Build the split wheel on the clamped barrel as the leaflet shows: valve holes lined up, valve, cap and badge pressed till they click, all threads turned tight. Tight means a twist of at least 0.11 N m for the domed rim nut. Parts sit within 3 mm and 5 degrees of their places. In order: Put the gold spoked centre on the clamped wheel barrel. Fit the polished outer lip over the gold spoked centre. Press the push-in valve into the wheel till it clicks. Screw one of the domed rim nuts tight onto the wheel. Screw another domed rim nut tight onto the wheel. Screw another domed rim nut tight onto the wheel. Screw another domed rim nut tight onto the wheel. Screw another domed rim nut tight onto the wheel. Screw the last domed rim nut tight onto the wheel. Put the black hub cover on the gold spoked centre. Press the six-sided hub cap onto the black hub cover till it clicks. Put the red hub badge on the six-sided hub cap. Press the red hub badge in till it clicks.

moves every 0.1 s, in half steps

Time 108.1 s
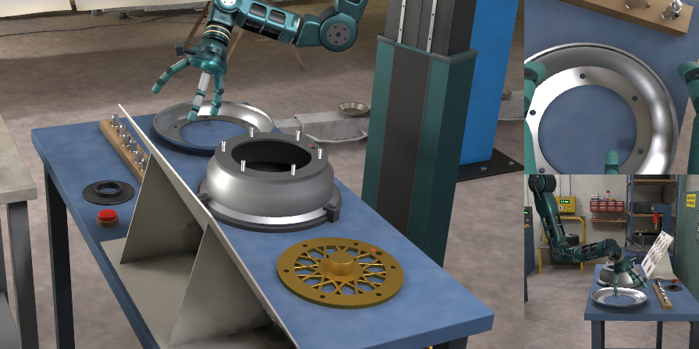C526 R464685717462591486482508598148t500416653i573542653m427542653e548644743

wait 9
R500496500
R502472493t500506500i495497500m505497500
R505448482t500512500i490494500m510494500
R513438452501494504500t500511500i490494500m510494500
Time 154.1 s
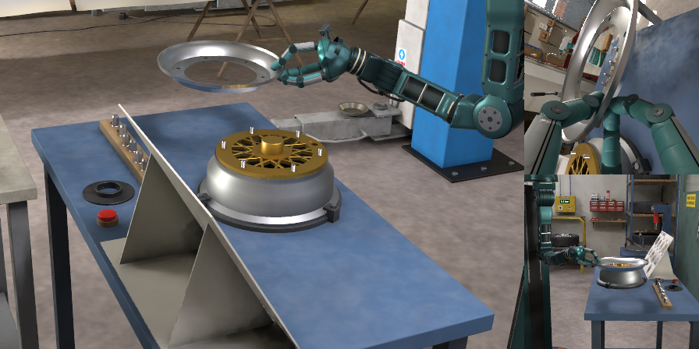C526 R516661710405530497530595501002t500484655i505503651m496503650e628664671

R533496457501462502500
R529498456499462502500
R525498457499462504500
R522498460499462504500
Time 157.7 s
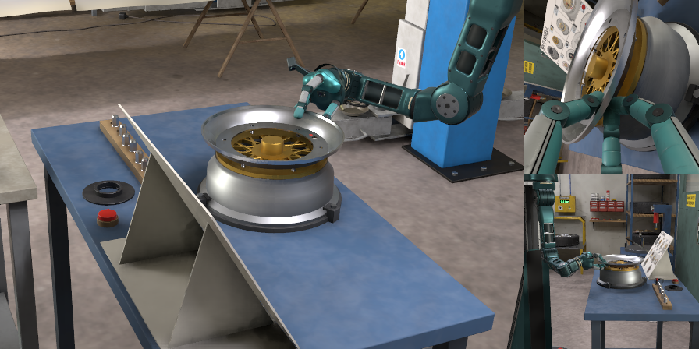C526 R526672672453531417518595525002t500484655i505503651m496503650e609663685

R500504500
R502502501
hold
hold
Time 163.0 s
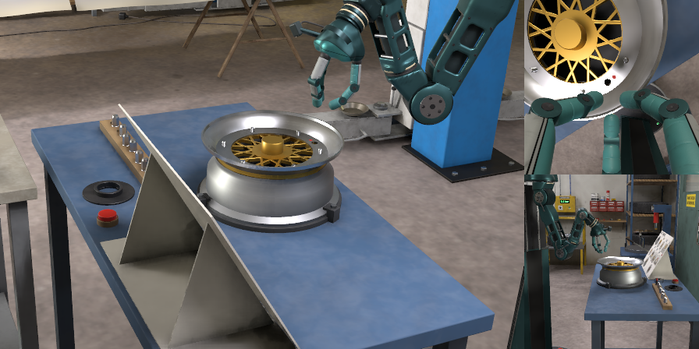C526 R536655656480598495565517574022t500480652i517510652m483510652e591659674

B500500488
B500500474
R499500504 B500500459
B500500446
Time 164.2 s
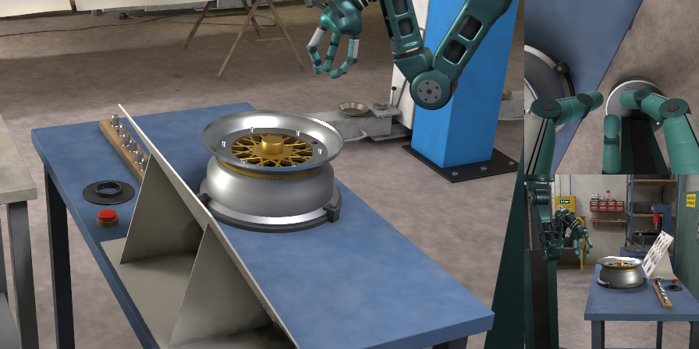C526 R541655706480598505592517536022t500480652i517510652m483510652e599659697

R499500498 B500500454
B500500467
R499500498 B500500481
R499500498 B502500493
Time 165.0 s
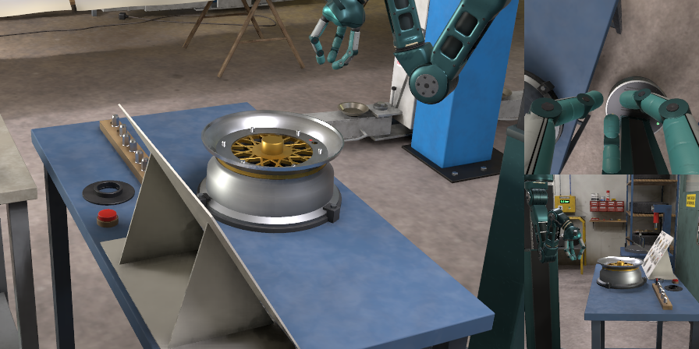C526 R542654720480598507595517527022t500480652i517510652m483510652e597659706

B547500500
B555500500
B562500500
B566500500
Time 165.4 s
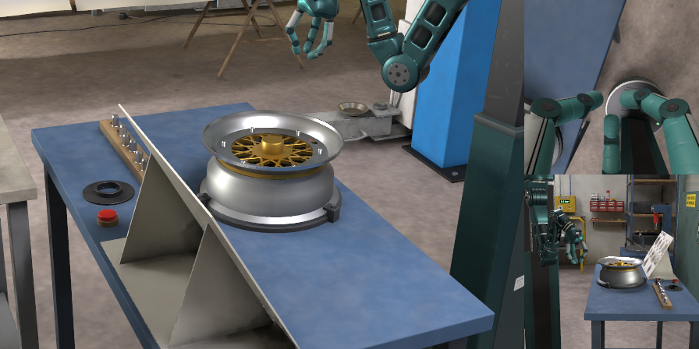C526 R528655738480598507595517527022t500480652i517510652m483510652e584659723

B569500500
B571500500
B572500500
B571500500
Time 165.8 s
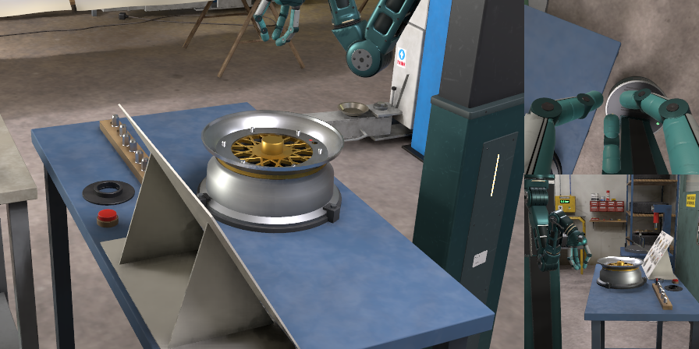C526 R510655761480598507595517526022t500480652i517510652m483510652e566659746

B568500500
B564500500
B559500500
B551500500
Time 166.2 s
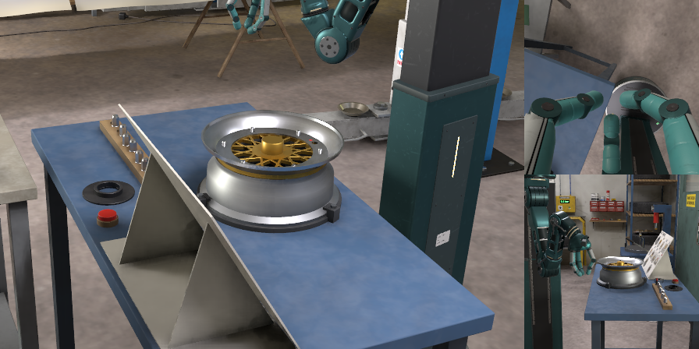C526 R493655783481598507595517526022t500480652i517510652m483510652e550659767

B542500500
B533500500
B524500500
B514500500
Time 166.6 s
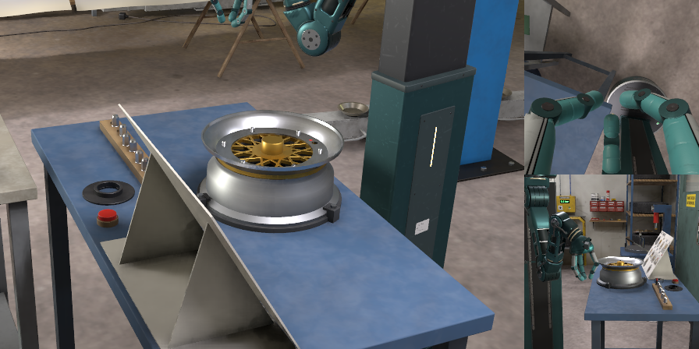C526 R484655795481598506595517526022t500480652i517510652m483510652e540659779

B505500502
B500500509
B499500520
B500500532
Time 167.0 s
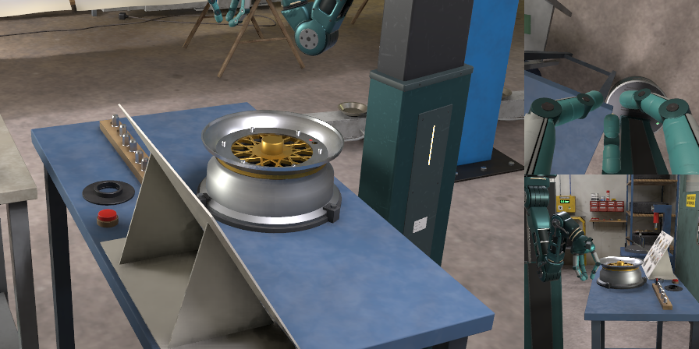C526 R483655793480598506594517529022t500480652i517510652m483510652e539659779

B500500542
R496502501 B500500551
B500500560
B500500568
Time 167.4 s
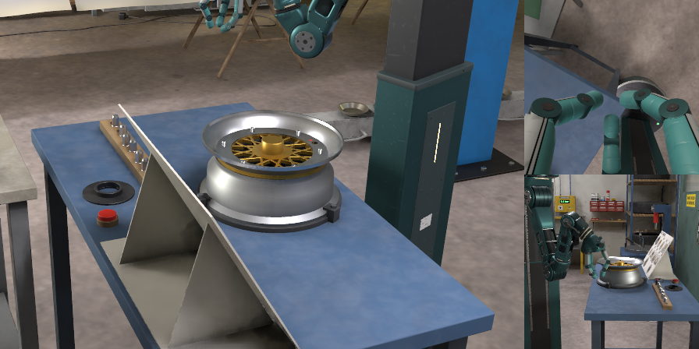C526 R477655779480598503589517542022t500480652i517510652m483510652e535659773

R501498498 B500500574
R501498498 B500500578
B500500581
B500500584
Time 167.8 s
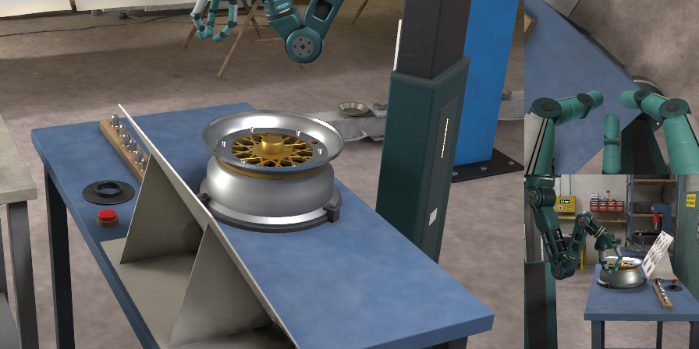C526 R473655756479598499578517560022t500480652i517510652m483510652e531659763

B500500584
B500500583
B500500580
B500500575
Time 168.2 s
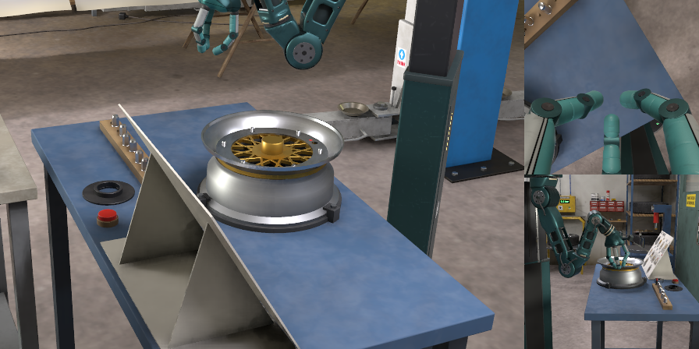C526 R475655731480598494561517577022t500480652i517510652m483510652e529659752

B500500569
B500500561
B500500553
B500500544
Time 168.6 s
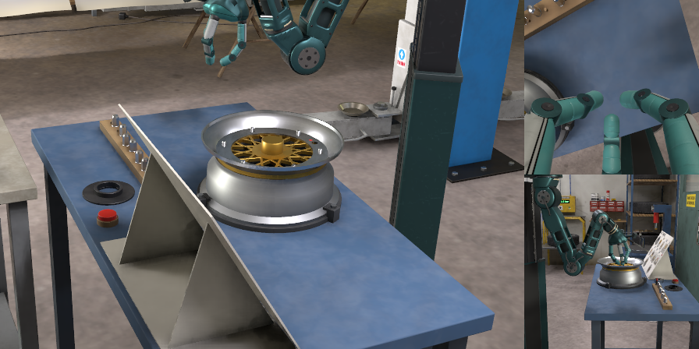C526 R480655712482598491546517587022t500480652i517510652m483510652e529659742

B500500533
B500500522
R499500502 B500500511
hold
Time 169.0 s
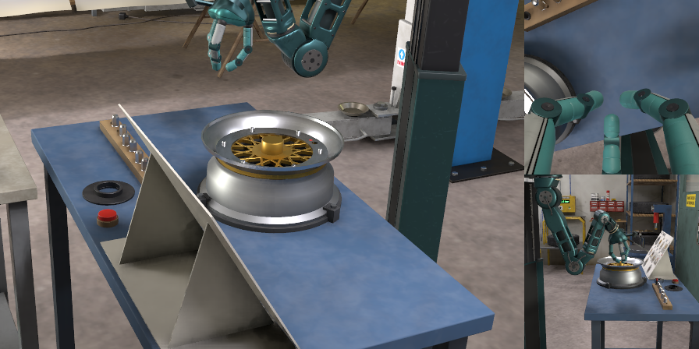C526 R483655705482598489540517590022t500480652i517510652m483510652e530659739

R499500502
hold
hold
hold
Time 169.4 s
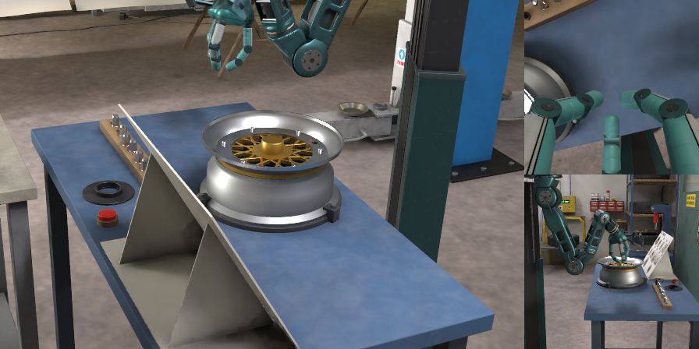C526 R483655706482598489540517590022t500480652i517510652m483510652e530659739

R494492487501496502500
R486490473499492504500
R473510450495486512500
R464536434489480520500
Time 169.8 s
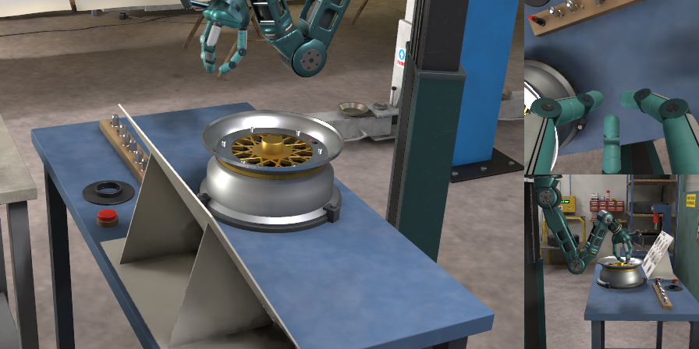C526 R478655698478597486532521592022t500480652i517510652m483510652e529658737

R461552424487476527500
R458554421488474529500
R457554419494474521500
R455552417498474513500
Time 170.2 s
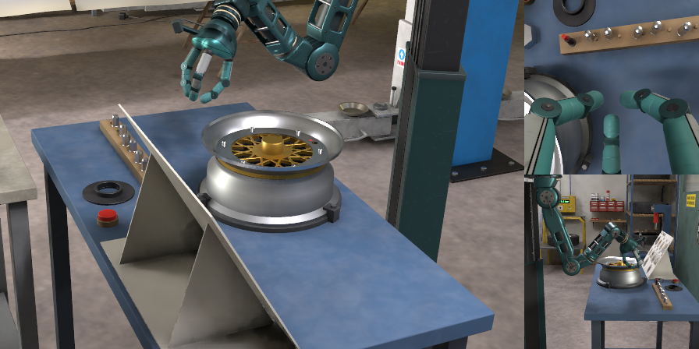C526 R470666682467591476511530595022t500480652i517510652m483510652e536661738

R452550416500474508500
R452546414504474505500
R452540414511476495500
R452536416520478484500
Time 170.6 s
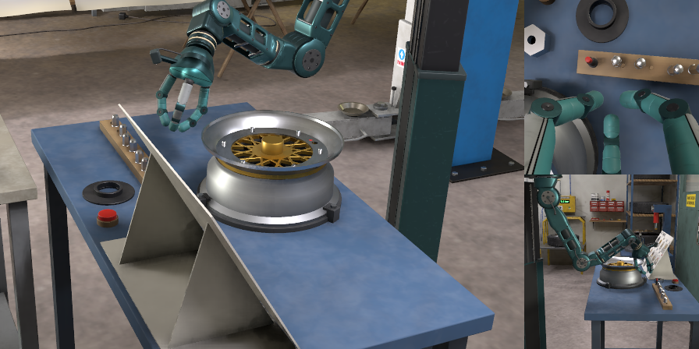C526 R460676664472593476495524597022t500480652i517510652m483510652e527656730

R457526423528480475500
R462516434531484470500
R470508446529488471500
R477504457524490474500
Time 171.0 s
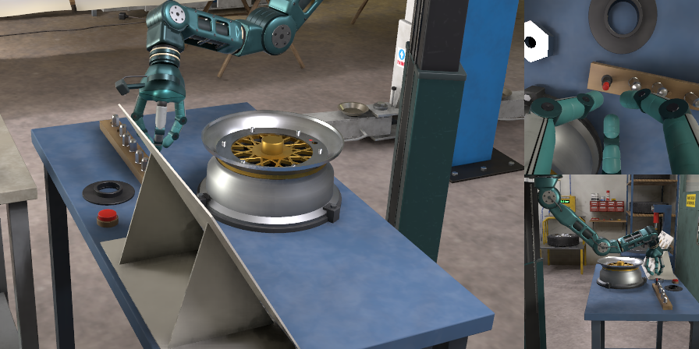C526 R453680652494600495487504599022t500480652i517510652m483510652e508638713

R488512472516494483500
R497524488508496491500
R502526499
R501512502
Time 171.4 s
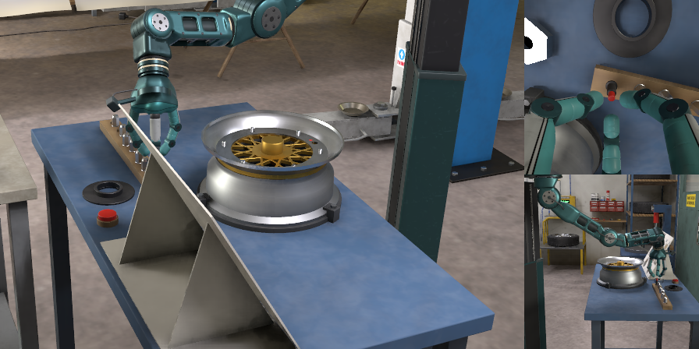C526 R452683649500600500485500599022t500480652i517510652m483510652e502627707

hold
hold
R498512499
R498524499
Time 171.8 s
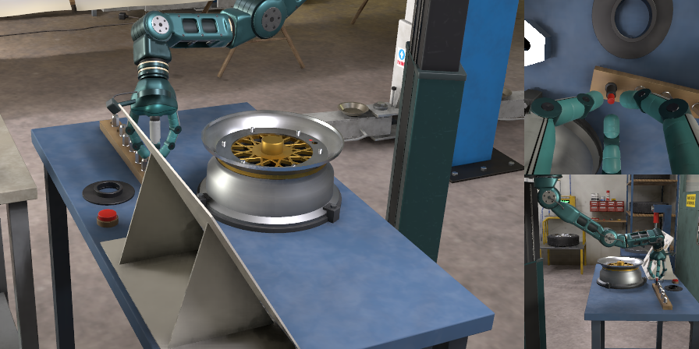C526 R452685649500600500485500599022t500480652i517510652m483510652e502627707

R498532501
R500532500
R500528500
R500522500
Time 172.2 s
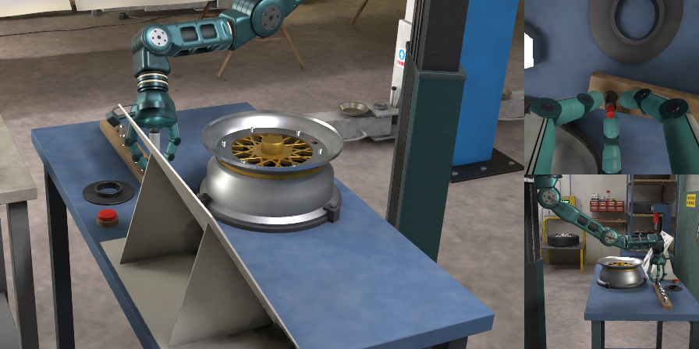C526 R452691649500600500485500599022t500480652i517510652m483510652e501626707

R500514500
hold
hold
Rt500502500i498499500m502499500
Rt500505500i496498500m504498500
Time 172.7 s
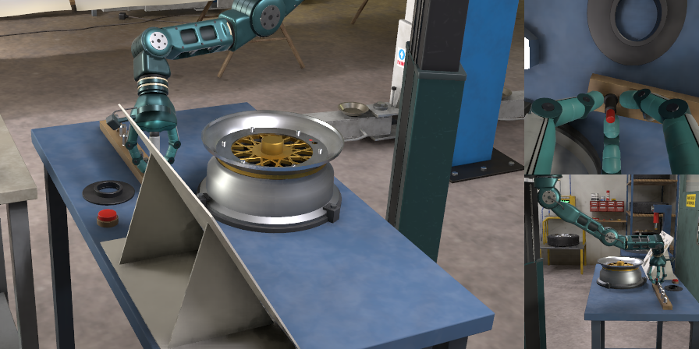C526 R452693649500600500485500599021t500481652i516509652m484509652e501626706

hold
Rt500505500i496498500m504497500
Rt500505500i496498500m504497500
Rt500505500i496498500m504497500
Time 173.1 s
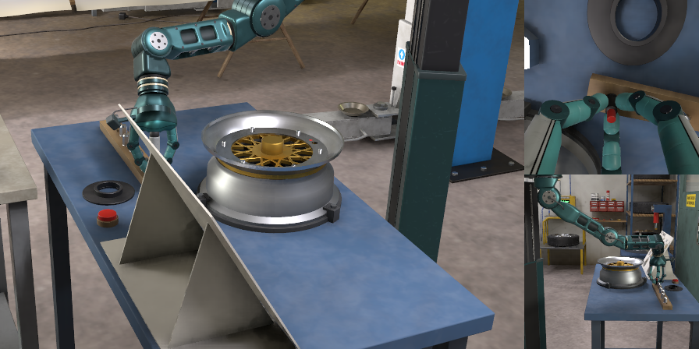C526 R452693649500600500485500599011t500487653i512507653m488507653e501626706

Rt500499500i496498500m500500499
Rt500506497i492496496m509495495
Rt500519489i478487484m524486483
Rt500525484i473484477m530483477
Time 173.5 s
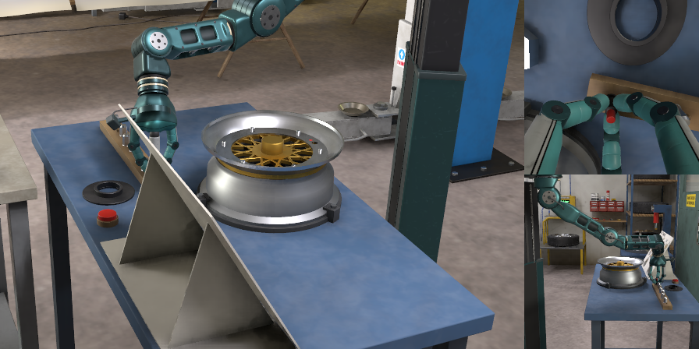C526 R452693649500600500485500599007t500488652i509505652m489506652e501626706

Ri474485479
Rt500523486
hold
hold
R500470500
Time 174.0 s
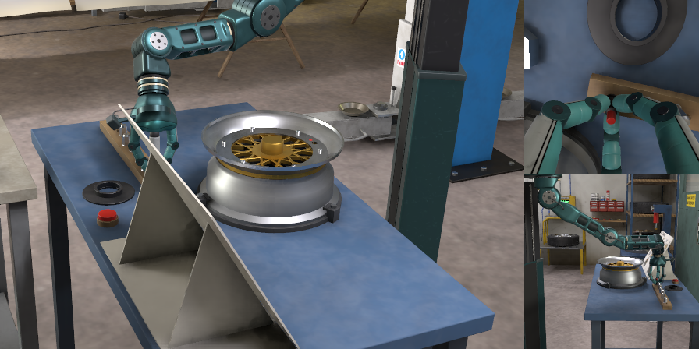C526 R452692649500600500485500599006t500489652i509505651m489506652e501626706

R502442499498502501500
R506426498492502507500t500524485i473484478m530482476
R514424498486504515500t500526483i470483474m533480472
R522424498479504521500t500530478i465480467m537478465
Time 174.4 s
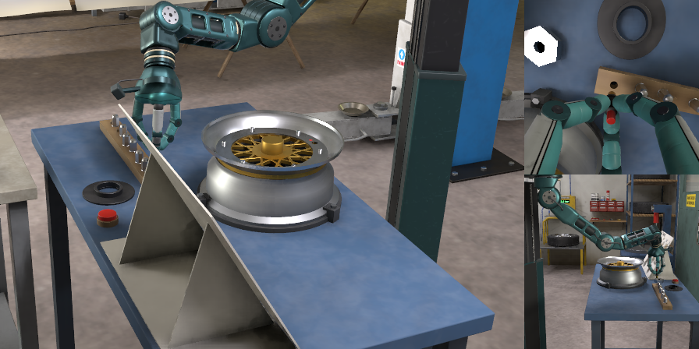C526 R453677649492599492487507599006t500489652i509505651m489506652e505633709

R536426496472504525500m537478465
R549428496469504528500m537478465
R565432495470504526500t500530479m537478465
R582436495472502519500
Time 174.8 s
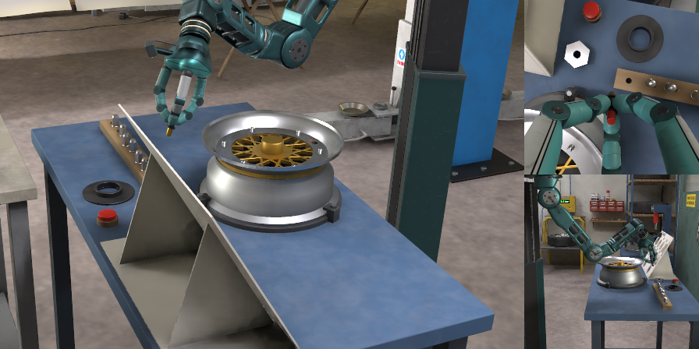C526 R464662647474592472486525596006t500489651i509505651m489506652e518646716

R594448493479500508500
R601460495489496499500
R606472498496494495500
R607482502500490494500
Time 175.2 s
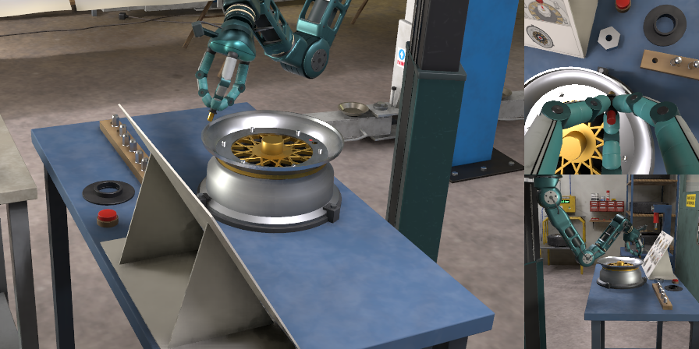C526 R485654647474590464484532593006t500489651i509505651m489506652e528653719

R610490505502488493500
R609496508504484493500
R609502510515482487500
R607508510530480483500
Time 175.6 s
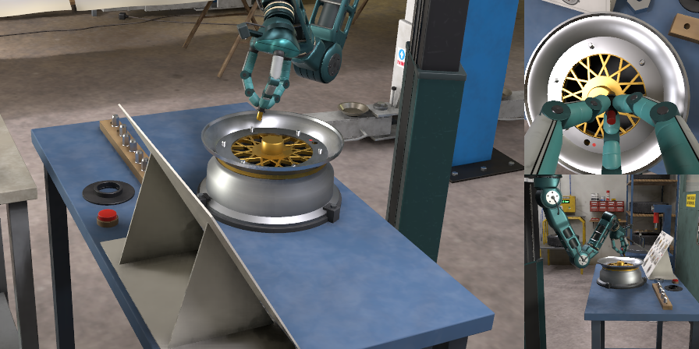C526 R508654649484594469475527593006t500489651i509505651m489506652e536656719

R601514510542480479500
R595520510544480479500
R582526509539482482500
R567530509528484488500
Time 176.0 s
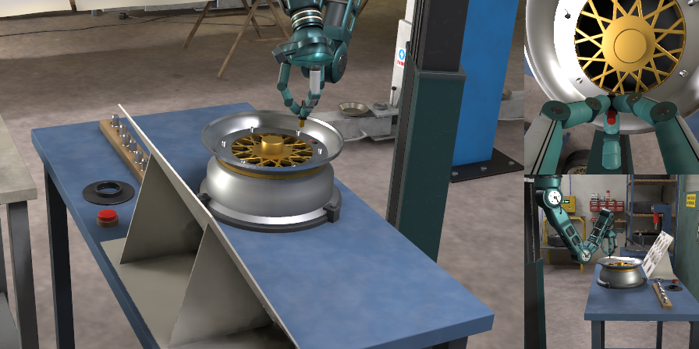C526 R527659652499600495464504593006t500489651i509505651m489506652e539652710

R545534510517490493500t499529480i466481469m536478466
R523536508t499524485i472484477m530481475
R507526502501498498500t499521487i474486480m528482478
R500512500i474486480m528482478
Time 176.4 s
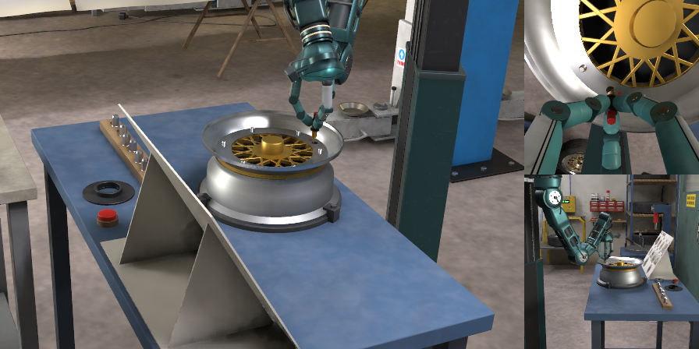C526 R532665653501600500461500592006t500489651i509505651m489506652e542654712

Rt499522487i474486480m528482478
Rt499522487i474486480m528482478
Rt499522487i474486480m528482478
R502504499506500498500t499522487i474486480m528482478
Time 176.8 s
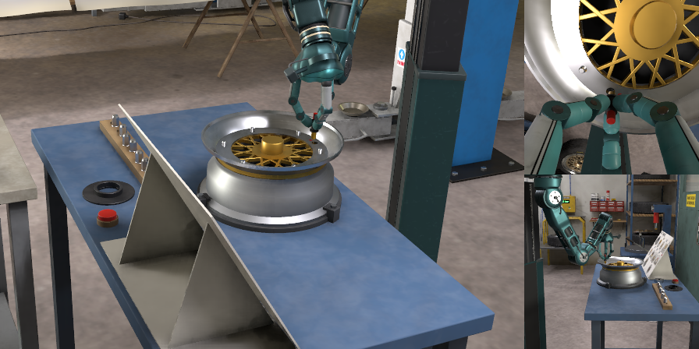C526 R531665653502600500461500592006t500489652i509505651m489506652e542654712

R502508501513500496500t499522487i474486480m528482478
R502510499515502495500t499522487i474486480m528482478
R502510499512502497500t499522487i474486480m528482478
R502510499t499522487i474486480m528482478
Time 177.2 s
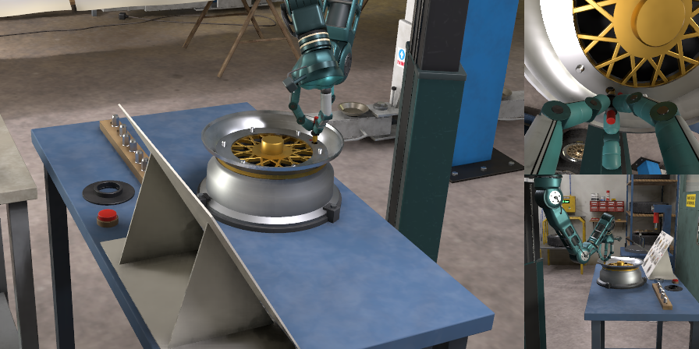C526 R532667653504599509462493592006t500489652i509505651m489506652e542652709

R501510502t499522487i474486480m528482478
R501510502t499522487i474486480m528482478
R501510502t499522487i474486480m528482478
R501510502t499525484i471484476m531480474
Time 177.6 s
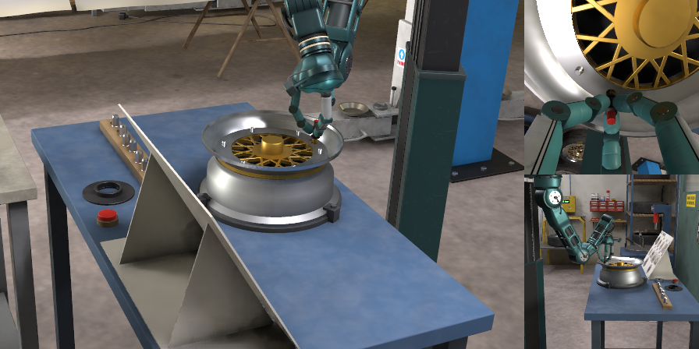C526 R532669653504600509462493592006t500489652i509505651m489506652e542653710

Rt499528481i468482471m534478469
Rt499530478i465481467m537477464
Rt499530478i465481467m537477464
Rt499530479i465481468m537477465
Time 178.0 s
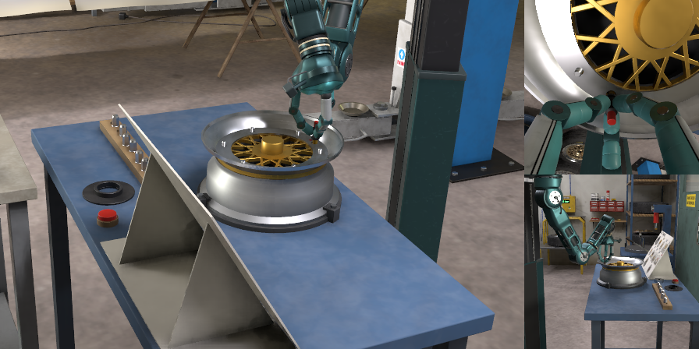C526 R532669653504599509462493592006t500489651i509505651m489506652e542653711

R499502502t499527482i468483472m534478469
R500506500t499530479i465481467m537477464
R500508500t499530479i465481467m537477464
R501506502t499530479i465481467m537477464
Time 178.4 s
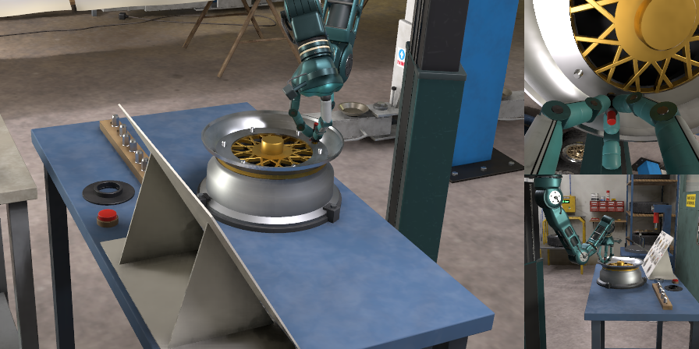C526 R532670653504599509462493592006t500489651i509505651m489506652e542654711

R499506502t499526483i469483473m533479470
R501508502t499523486i472485478m529480475
R501508502t499526483i469484474m532479471
R501508502t499528480i466482469m535477466
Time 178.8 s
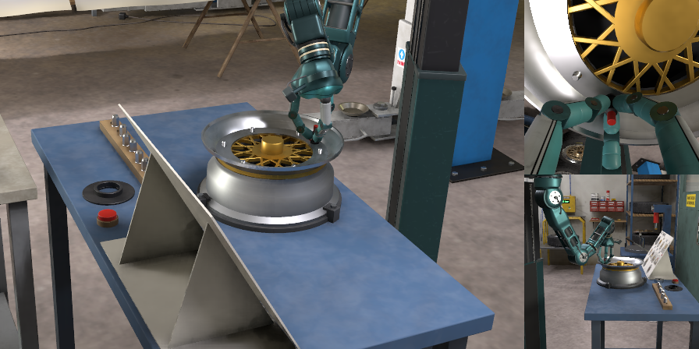C526 R532672653504600509462493592006t500489651i509505651m489506652e543654712

R501508502t499530479i465481467m537476464
R501510502t499530479i465481467m537476464
R500512500t499529480i465481468m537476464
R500514500t499529480i465481468m537476464
Rt499529480i465481468m537476464
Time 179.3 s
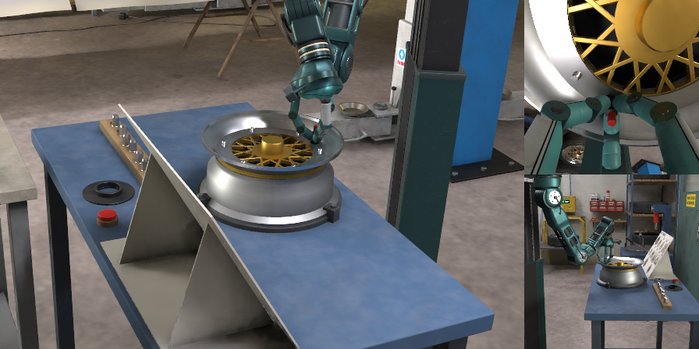C526 R532672653504600508462494592006t500490651i509505651m489506652e543654712

Rt499529480i465481468m537476464
Rt499529480i465482468m537476464
Rt499529480i465482468m537476464
Rt499529480i465482468m537476464
R500516500t499529480i465482469m537476464
R500518500t499529480i465482469m537476464
R500520500t500530479i466480467m537478465
R500522500
R500524500
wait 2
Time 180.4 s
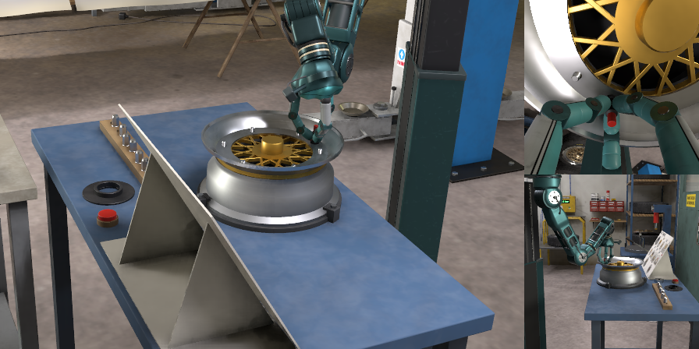C526 R532672653504600508462494592005t500490651i509505650m489506652e543654712

hold
hold
R501526502
R501528502
R499502496500500500500
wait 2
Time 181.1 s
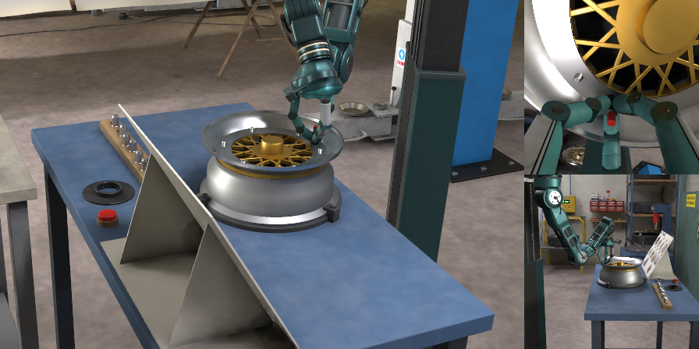C526 R532672652504600508462495592006t500490651i509505650m489506652e543654712

hold
hold
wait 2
R499502498
hold
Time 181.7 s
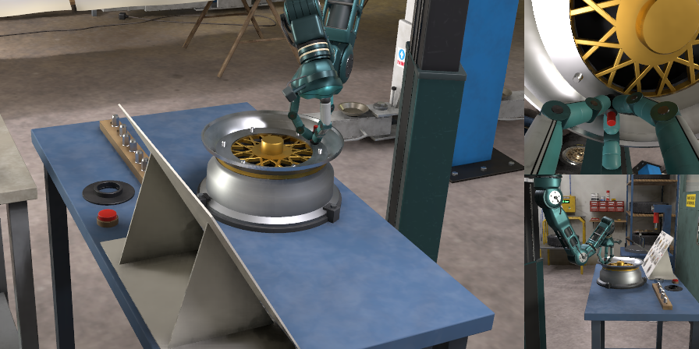C526 R532672653504600508462495592006t500490651i509505650m489506652e543654712

R500500500
hold
Rt500528481i468481471m535480469
Rt500523485i473484478m530483476
Rt500522486i474485479m529483477
Rt500522487i474485480m529483478
R499502498t500517491i480488486m522487485
Rt500506497i493496496m508495496
R500504500t500499500i501500500m500500499
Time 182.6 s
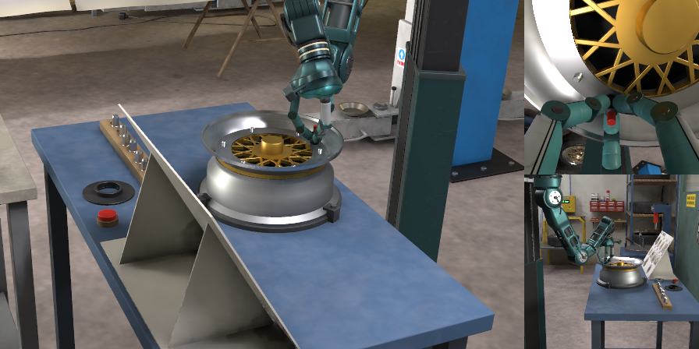C526 R532672653504600507462495592008t500488652i510506651m488507653e543654712

R500504500m499500500
R500498500502500499500t500499500i501501500m499501500
R498474499t500498500i501501500m499501500
R488452501496502501500t500499499
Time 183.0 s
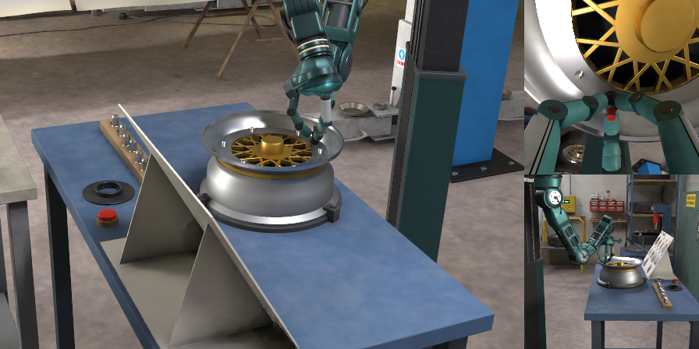C526 R532668652504600508462494592012t500486652i512507651m486508653e542653711

R454450507483510507500t500495500i504503500m496502500
R421466515469518513500i505503501m496502500
R405478518458520519500t500495501i505503501
R405484518453518524500
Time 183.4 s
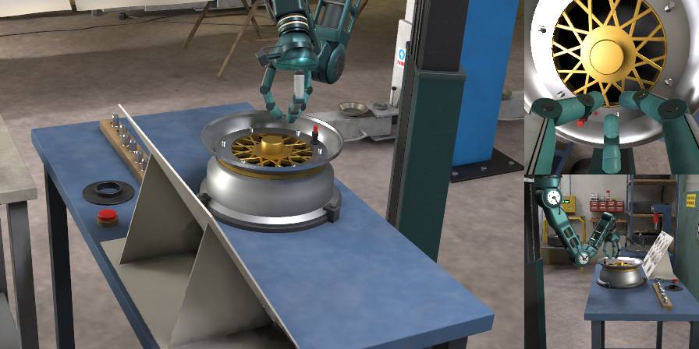C526 R515661654494599484473514595022t500481652i516509652m483510653e538655716

R403488516455516526500
R398492513466516525500
R395494510480516518500
R392498509493516512500
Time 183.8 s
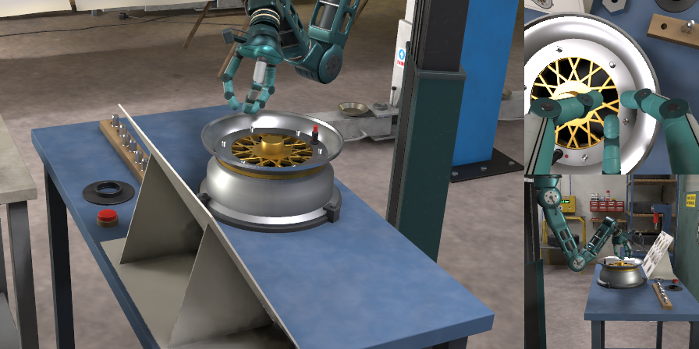C526 R494659656477591466480530593024t500480652i517510652m483510653e537658727

R390502507500514508500
R390508507504512505500
R390512507503510503500
R393518506506510500500
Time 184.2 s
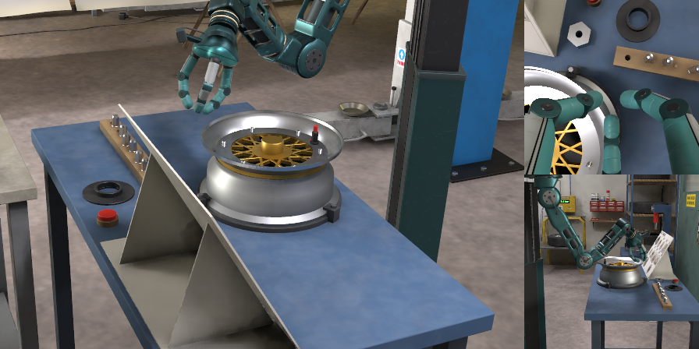C526 R471661658472591470487528595024t500480652i517510652m483510653e527655725

R395530504516510489500
R401540502527508478500
R416550500531504470500
R435556498530502468500
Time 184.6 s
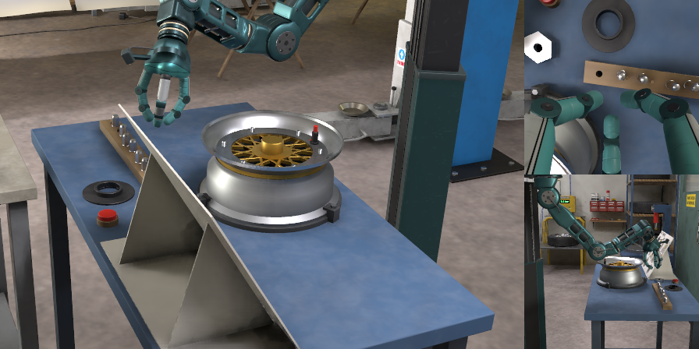C526 R452671659487598488494511599024t500480652i517510652m483510653e511643718

R454560499526502474500
R471562500519500480500
R487560500511500486500
R496552501505500494500
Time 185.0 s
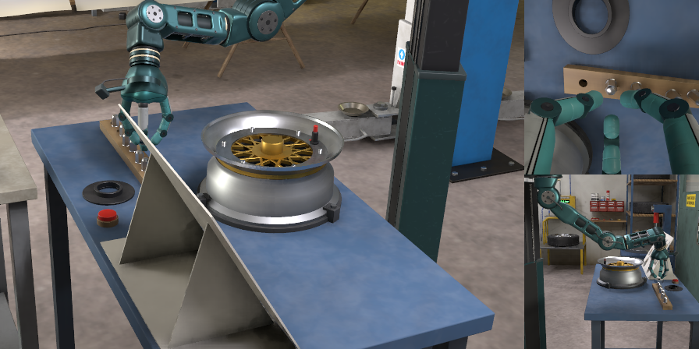C526 R447683659501600500496500600024t500480652i517510652m483510653e501630712

R500536500
R500516500
hold
hold
